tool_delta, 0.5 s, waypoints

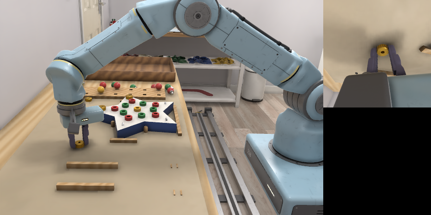R -216 391 683, 0 100 0, 86 0 51, 23. Base. Camera 1181, 1 38 92, 100 -3 0

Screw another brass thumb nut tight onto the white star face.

R507541443500500452477
